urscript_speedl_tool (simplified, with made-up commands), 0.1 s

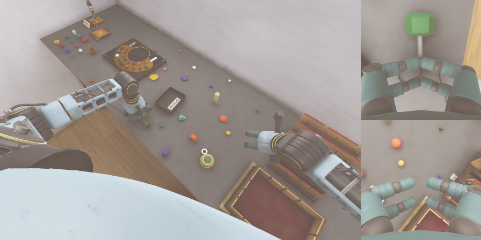R 275 539 232, 4 87 50, 100 0 -8, 14, tips 19 -15 109, 19 15 109, -19 15 109, -19 -15 109. L -192 670 405, 0 100 0, -79 0 -61, 0, tips 19 6 109, 19 -7 109, -19 -6 108, -19 6 108. Base. Head 22 60. Camera 674, 0 87 50, 100 0 0

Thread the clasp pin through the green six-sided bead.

right: speedl(in_tool([0.000, 0.000, 0.000, 0.00, 0.00, 0.00]), a=5)
right: rq_move(223)
right: set_thumb([0.000, 0.000, 0.000])
right: set_index([0.000, 0.000, 0.000])
right: set_middle([0.000, 0.000, 0.000])
right: set_ring([0.000, 0.000, 0.000])
left: speedl(in_tool([0.071, -0.009, -0.001, 0.00, 0.00, 0.00]), a=5)
left: rq_move(255)
left: set_thumb([0.000, 0.000, 0.000])
left: set_index([0.000, 0.000, 0.000])
left: set_middle([0.000, 0.000, 0.000])
left: set_ring([0.000, 0.000, 0.000])
set_base([0.000, 0.000, 0.00])
set_head([0.00, 0.00])
